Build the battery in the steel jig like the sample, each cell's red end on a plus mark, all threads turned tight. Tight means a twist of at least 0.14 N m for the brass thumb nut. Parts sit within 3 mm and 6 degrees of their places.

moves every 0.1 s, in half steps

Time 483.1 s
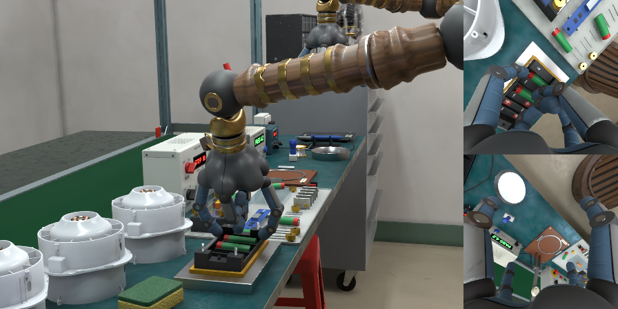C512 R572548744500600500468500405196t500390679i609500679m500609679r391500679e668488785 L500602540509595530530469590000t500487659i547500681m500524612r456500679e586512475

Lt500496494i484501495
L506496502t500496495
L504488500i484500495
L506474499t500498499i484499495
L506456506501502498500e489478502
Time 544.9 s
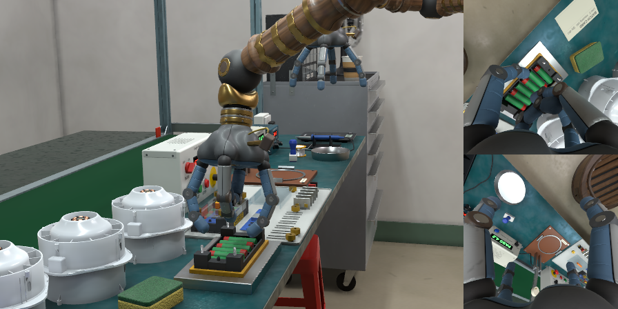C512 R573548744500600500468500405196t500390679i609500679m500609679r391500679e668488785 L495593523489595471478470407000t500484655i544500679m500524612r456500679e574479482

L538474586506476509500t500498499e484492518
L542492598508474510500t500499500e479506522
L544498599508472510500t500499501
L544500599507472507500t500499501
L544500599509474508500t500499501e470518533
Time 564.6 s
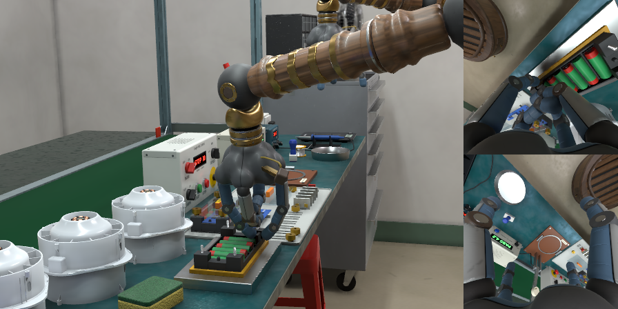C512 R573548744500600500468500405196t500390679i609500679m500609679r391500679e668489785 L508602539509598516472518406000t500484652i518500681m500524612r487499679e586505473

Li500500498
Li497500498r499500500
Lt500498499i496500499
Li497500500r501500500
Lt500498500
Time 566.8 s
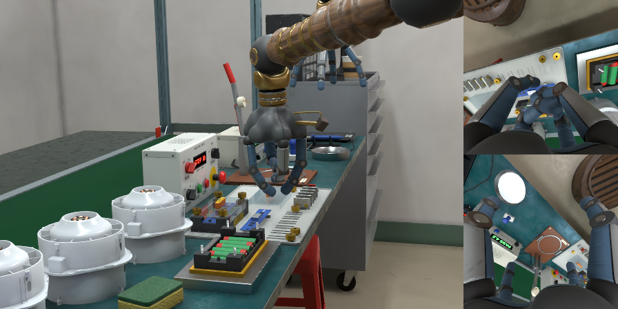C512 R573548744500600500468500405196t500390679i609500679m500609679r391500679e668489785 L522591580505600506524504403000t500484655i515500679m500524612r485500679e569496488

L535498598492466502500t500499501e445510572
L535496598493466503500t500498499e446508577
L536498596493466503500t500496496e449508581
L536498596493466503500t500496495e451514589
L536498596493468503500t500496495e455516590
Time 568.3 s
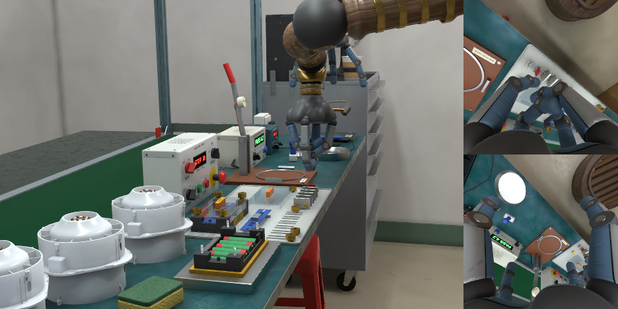C512 R573548744500600500468500405196t500390679i609500679m500609679r391500679e668489785 L548595657497599486593498462000t500484655i515500679m500524612r485500679e543506566

L505542508500488504500t500498499
L500526496501494503500t500496496
L500508496t500496495
L502500497t500496495
Lt500497496
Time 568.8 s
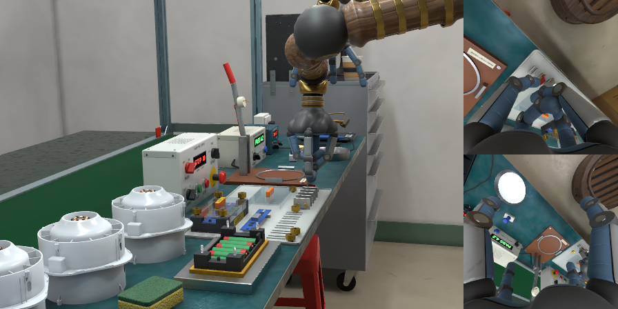C512 R573548744500600500468500405196t500390679i609500679m500609679r391500679e668488785 L549603659496599485596500470000t500485655i515500679m500524612r485500679e544510568

hold
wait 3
Lt500498499
L500500496t500498500
hold
Lt500499500
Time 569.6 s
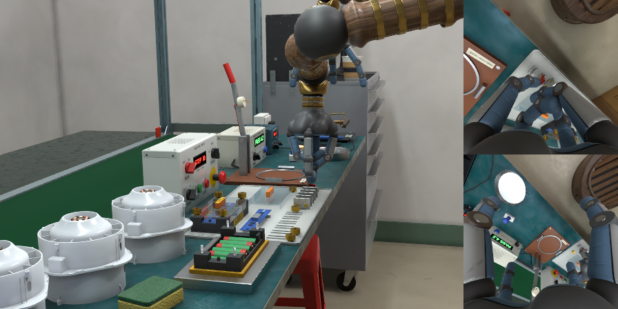C512 R573548744500600500468500405196t500390679i609500679m500609679r391500679e668489785 L549603659496599486595500470000t500484655i515500679m500524612r485500679e544510568

Lt500499500
Lt500498499
L500502496t500496496
L499508494t500496495
L500512493t500496495
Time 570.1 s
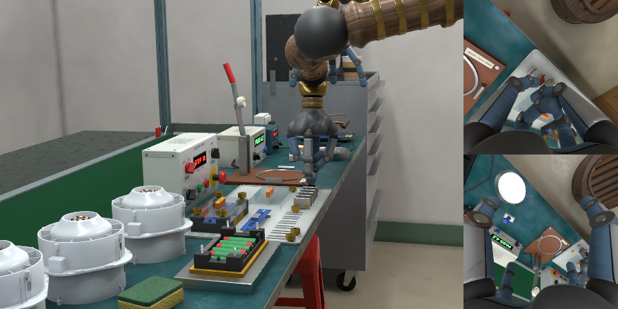C512 R573548744500600500468500405196t500390679i609500679m500609679r391500679e668489785 L549604659496599485595500470000t500485656i515500679m500524612r485500679e544511567

L500512493t500497496
L501510498
L502510501
L502508501
L502504501
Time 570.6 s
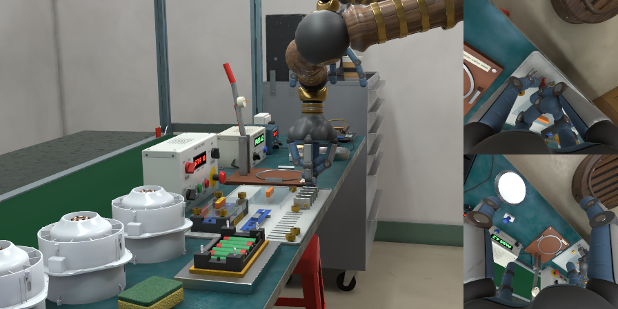C512 R573548744500600500468500405196t500390679i609500679m500609679r391500679e668489785 L549608659496599485596500470000t500484653i515500679m500524612r485500679e544513568

L503502499t500498499
Lt500498500
L501498498
Lt500499500
Lt500499500
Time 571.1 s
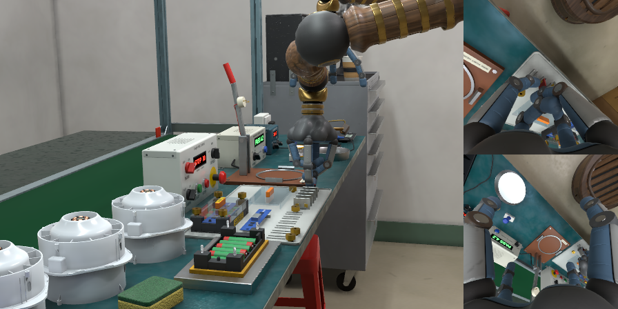C512 R573548744500600500468500405196t500390679i609500679m500609679r391500679e668489785 L549608659496599486595500470000t500485656i515500679m500524612r485500679e544513568

Lt500498499i495500500r505500500
Lt500496496
Lt500496494
Li498500499
Li497500498r503500499
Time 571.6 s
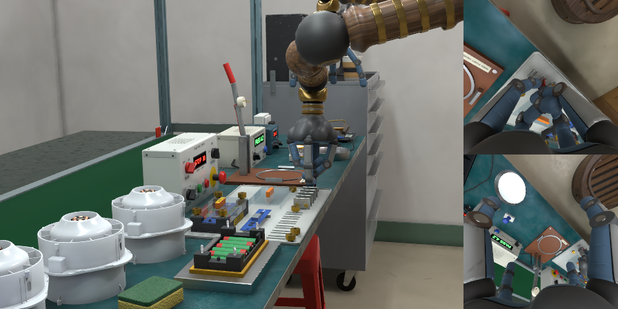C512 R573548744500600500468500405196t500390679i609500679m500609679r391500679e668489785 L549608659496599486595500470000t500484654i511500680m500524612r489500680e544513568

Li496501498r505500498
Li495501497r506500497
Li494501496r507500496
Lt500498499i493501496
Li493500495r507500495
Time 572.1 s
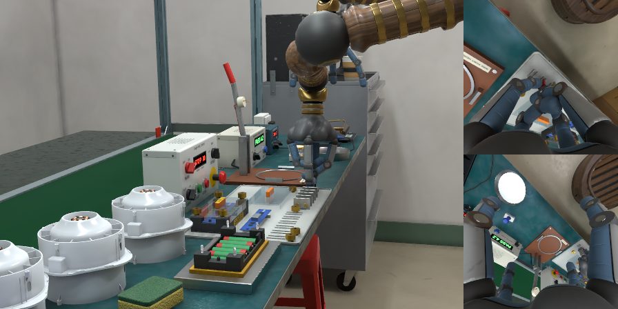C512 R573548744500600500468500405196t500390679i609500679m500609679r391500679e668489785 L549608659496599486595500470000t500484653i511500679m500524612r490500679e544513568

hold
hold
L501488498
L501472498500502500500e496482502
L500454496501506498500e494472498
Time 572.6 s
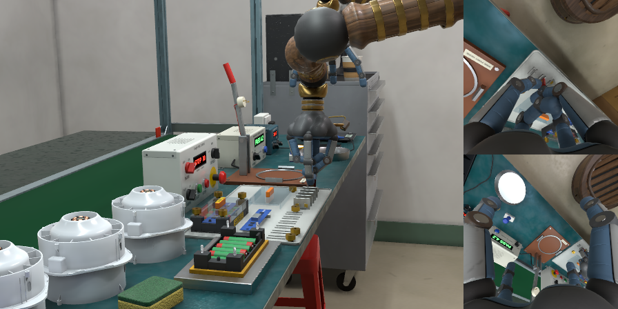C512 R573548744500600500468500405196t500390679i609500679m500609679r391500679e668489785 L549604659496599486595500469000t500485654i511500678m500524612r490500678e544511568

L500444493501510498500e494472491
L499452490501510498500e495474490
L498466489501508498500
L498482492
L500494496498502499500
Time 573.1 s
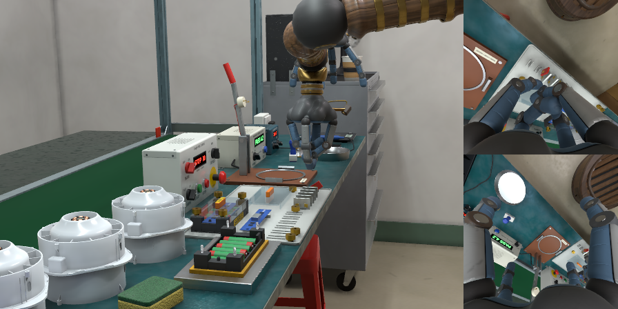C512 R573548744500600500468500405196t500390679i609500679m500609679r391500679e668489785 L548595657496599487593499463000t500484654i508500677m500524612r492500677e542505564

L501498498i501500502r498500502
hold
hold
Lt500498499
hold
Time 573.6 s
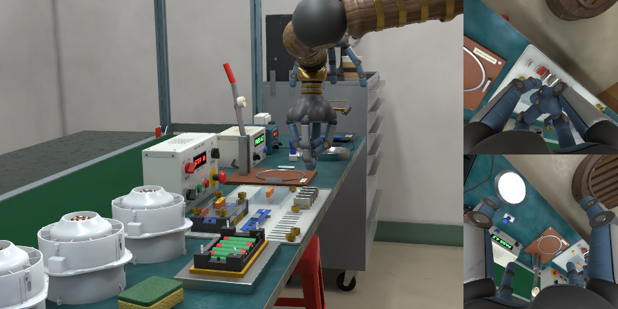C512 R573548744500600500468500405196t500390679i609500679m500609679r391500679e668489785 L548595657496599486593498462000t500484654i510500679m500524612r490500679e542505565

Lt500499500
L501500498503506499500t500499500
L500504496511528493500t500499501
L501508491517550487500t500498499
L499510487522562488500t500496495e504516441
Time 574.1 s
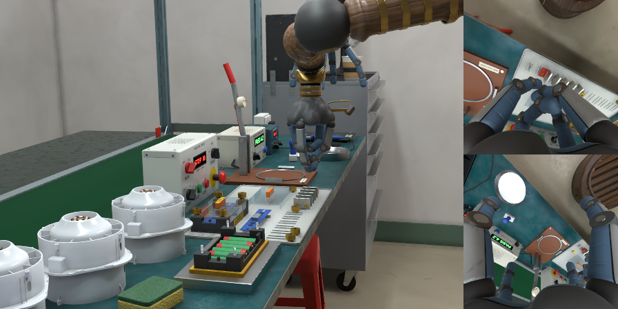C512 R573548744500600500468500405196t500390679i609500679m500609679r391500679e668489785 L548596657500600496579497439000t500486657i510500679m500524612r490500679e543507559

L500512488525566490500e506516438
L501512491527568491500t500496495e510524435
L499514490529568495500t500497496e513528438
L499514490530566498500e515528439
L500512488531566500500t500498498e519532441
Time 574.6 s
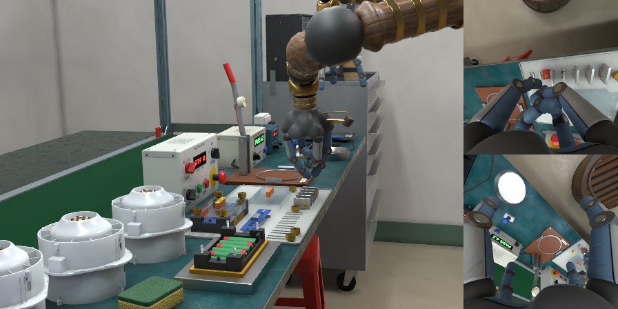C512 R573548744500600500468500405196t500390679i609500679m500609679r391500679e668489785 L548600655510598519526516405000t500484653i509500679m500524612r490500679e546512541

L499512490533566504500e522536438
L499514490533560507500e523536448
L501516491526546507500t500498499
L501514491517530506500t500498500
L502510494510514504500
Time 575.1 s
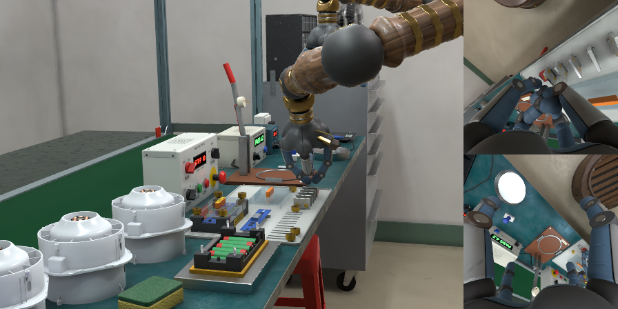C512 R573548744500600500468500405196t500390679i609500679m500609679r391500679e668489785 L548604654517592536482538409000t500484655i509500679m500524612r490500679e551520528

L500504496502504501500t500499500
L502502497t500499500
Lt500498499
Lt500496496
Lt500496495
Lt500496495i507500501r493500501
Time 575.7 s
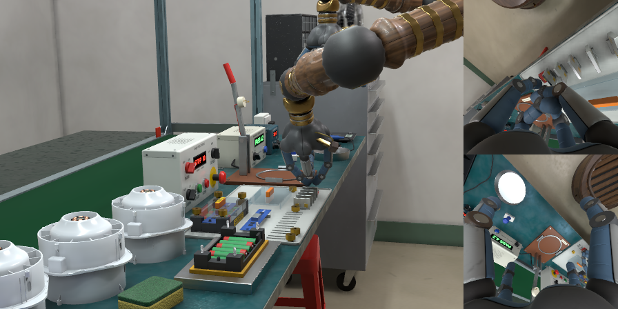C512 R573548744500600500468500405196t500390679i609500679m500609679r391500679e668489785 L548605654517592535482538410000t500485655i509500679m500524612r490500679e552521527

Lt500497496
Li507500501r493500501
Li507500501r493500501
Li507500500r493500500
Lt500498499i507500501r493500501
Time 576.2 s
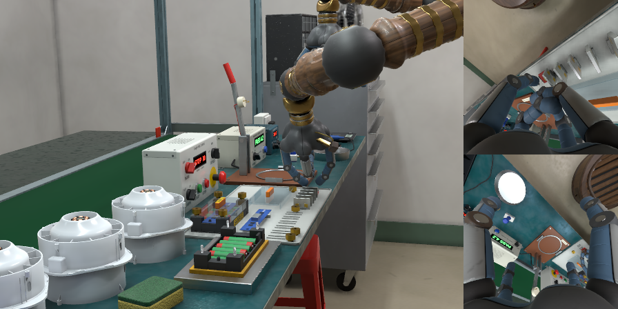C512 R573548744500600500468500405196t500390679i609500679m500609679r391500679e668489785 L548605654517592535482538409000t500484653i519500680m500524612r480500680e552521527

Li506500500r494500500
Lt500498500i503500499r497500499
hold
Lt500499500
Lt500499500
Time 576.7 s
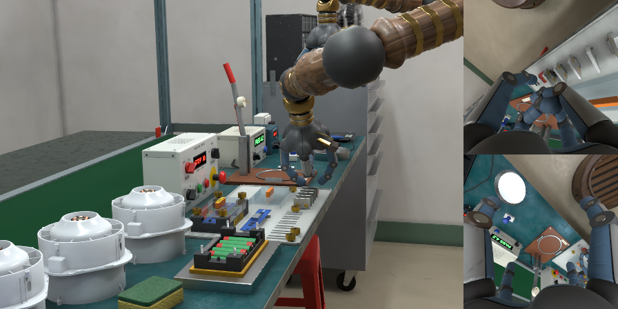C512 R573548744500600500468500405196t500390679i609500679m500609679r391500679e668489785 L548605654517592535482538409000t500484656i524500679m500524612r475500679e552521527

Lt500498499
Lt500496495
L501500498502502501500t500499499m500502500
L502508497501508506500t500499499
L503516495502514511500t500499498
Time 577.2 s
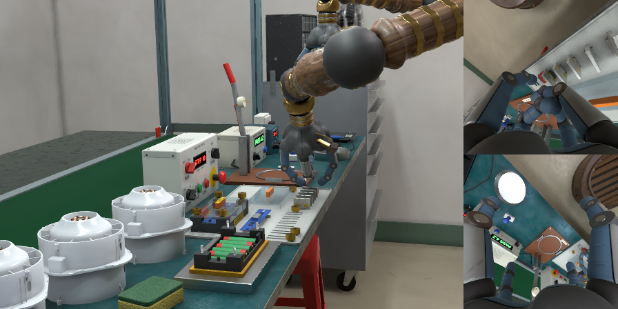C512 R573548744500600500468500405196t500390679i609500679m500609679r391500679e668489785 L548605654517592536480539410000t500486656i524500679m500524612r475500679e552521527

L505518496503516514500t500498498
L504516498502514511500t500498498m500501501
L503510499t500498497
L503506499501502503500t500498497
Lt500497497
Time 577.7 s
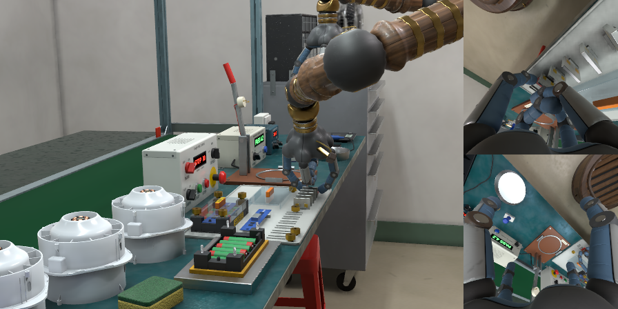C512 R573548744500600500468500405196t500390679i609500679m500609679r391500679e668489785 L549610654513593535467538414000t500485654i524500679m500524612r475500679e552522527

Lt500497497
hold
hold
Lt500498499i498500500r502500500
Lt500498498
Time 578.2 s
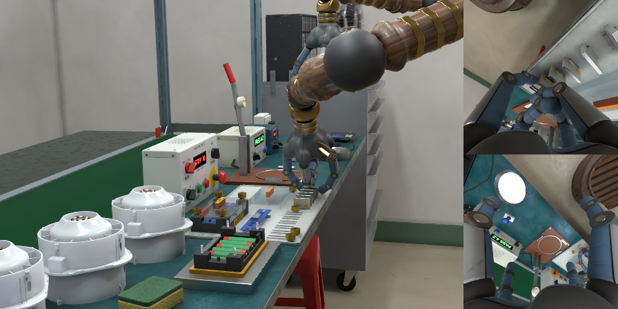C512 R573548744500600500468500405196t500390679i609500679m500609679r391500679e668489785 L549610654513593536467538414000t500484653i524500679m500524612r475500679e552522527

Lt500499498i498500500r502500500
Lt500499498i498500500m500502500r502500500
Li498500500r502500500
Lt500498498i498500500r502500500
Li498500500m500501501r502500500
Li498500500r502500500
Lt500498498i498500500r502500500
Lt500498498i498500500r502500500
Lt500498497i498500500r502500500
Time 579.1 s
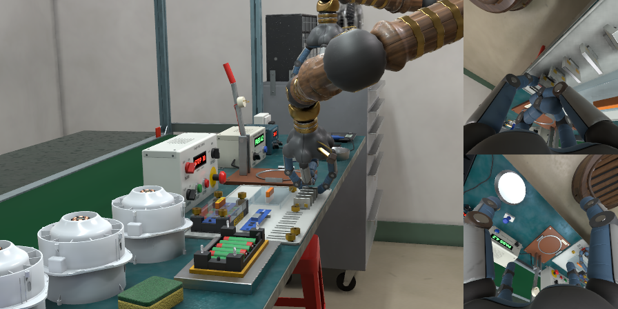C512 R573548744500600500468500405196t500390679i609500679m500609679r391500679e668489785 L549610654513593536467538414000t500483651i518500679m500524611r481500679e552522527

Lt500498498i498500500r502500500
Lt500498499i498500500r502500500
Li498500500m500501501r502500500
Lt500498500i498500500r502500500
Lt500498499i498500500r503500500
Lt500499498i497500499
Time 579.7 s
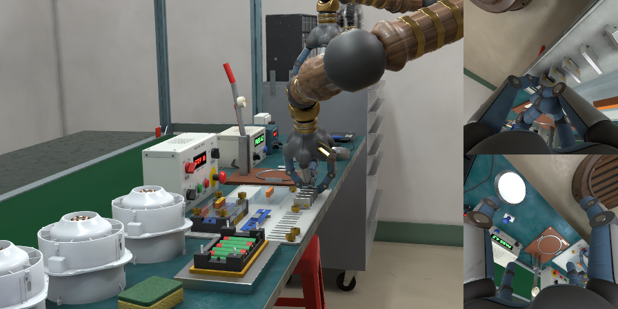C512 R573548744500600500468500405196t500390679i609500679m500609679r391500679e668489785 L549610654513593536467538414000t500484654i516500679m500524611r484500680e552522527

Lt500499498
Li497499499r503499498
L501498498t500498497
L501496498
L503494499
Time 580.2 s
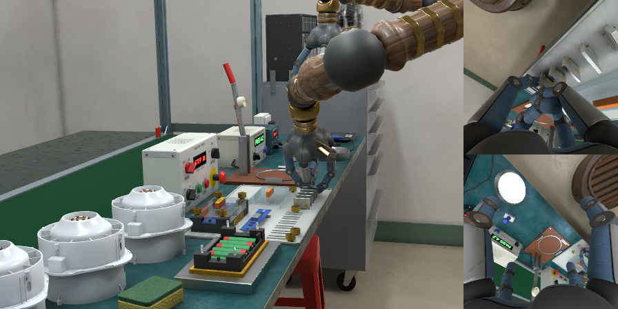C512 R573548744500600500468500405196t500390679i609500679m500609679r391500679e668489785 L549609654513593536467538414000t500484651i516500680m500524612r485499679e552522527

L502492501t500498497i496500498r503500498
L502492501
L503492502
L504488505
L504486505e493488512
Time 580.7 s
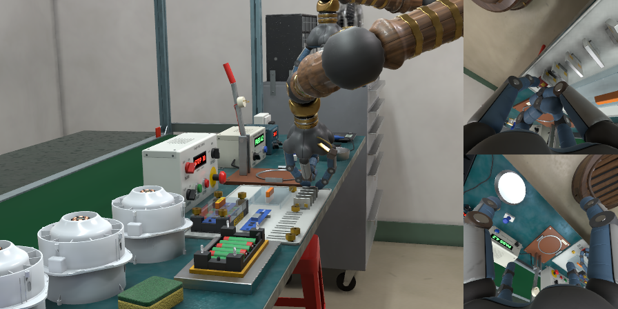C512 R573548744500600500468500405196t500390679i609500679m500609679r391500679e668489785 L549607655513593536467538414000t500483650i516500680m500525611r485499679e552521528

L504484505
L504482505
L502484504
L501488503
hold
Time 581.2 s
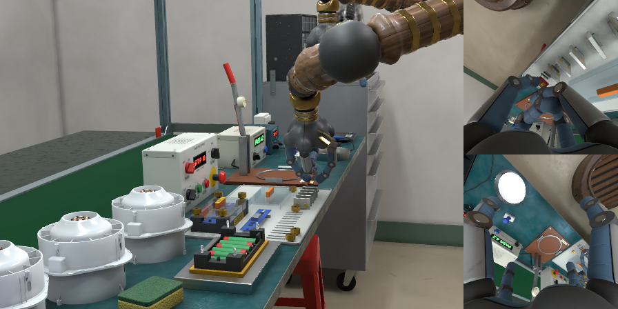C512 R573548744500600500468500405196t500390679i609500679m500609679r391500679e668489785 L550603657513593536467538414000t500484650i516500680m500525612r485499679e550519529

hold
hold
L499488497
L494480498
L470482510494500501500
L447488524487500501500
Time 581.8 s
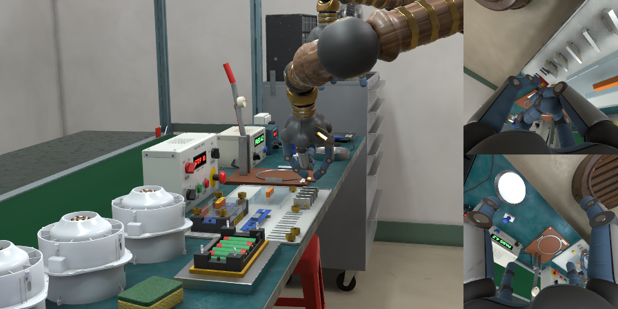C512 R573548744500600500468500405196t500390679i609500679m500609679r391500679e668489785 L546600657512593534467536413000t500483650i516500680m500525611r485499679e549517531

L430492536481500504500e471466591
L419496541478500505500e472462608
L418496543478500505500e479466612
L418498543477502507500e488476616
L421502540477502507500e496482623
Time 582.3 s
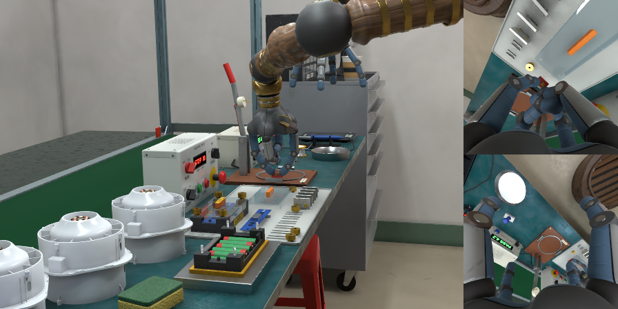C512 R573548744500600500468500405196t500390679i609500679m500609679r391500679e668489785 L524600668510599514465517408000t500484650i516500680m500525611r485499679e543508559

L428510535479500508500e503488618
L452524524483500508500
L474536512487500506500
L489530502
L499516497
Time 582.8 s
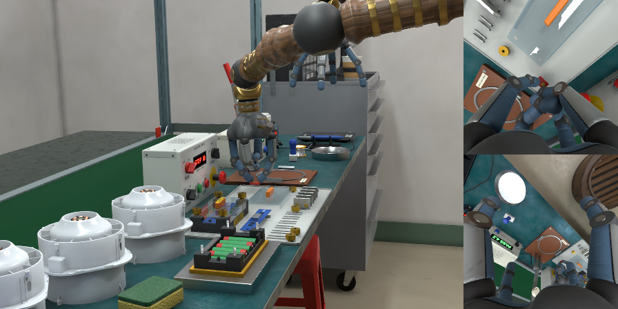C512 R573548744500600500468500405196t500390679i609500679m500609679r391500679e668488785 L512607674507600499464502407000t500484650i516500680m500525611r485499679e545508580

L500506496
hold
L501500498
hold
hold
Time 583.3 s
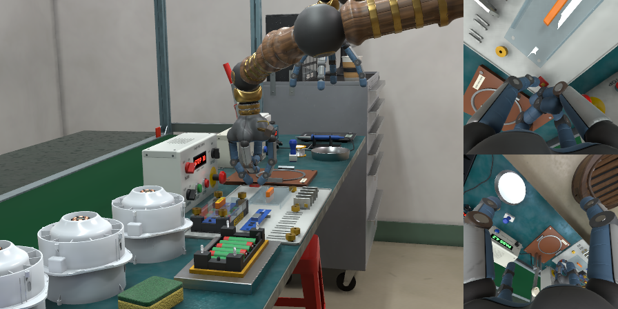C512 R573548744500600500468500405196t500390679i609500679m500609679r391500679e668489785 L512608674506600500464502407000t500483650i516500680m500525611r485499679e545509580

hold
L502506497t500499502i498501499m500501502r501501500
L502512497t500499503i497501498
L501512498t500499503i496501497r502502500
L501508498i496501497r503502500
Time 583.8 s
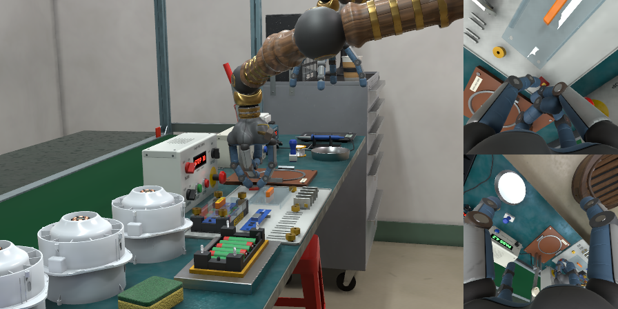C512 R573548744500600500468500405196t500390679i609500679m500609679r391500679e668489785 L512610674506600500464502407000t500485655i515501679m500524612r484500680e545510580

Lt500497496i496500497r505501499
Lt500496495i496499498r506500498
hold
hold
Li507500501r493500501
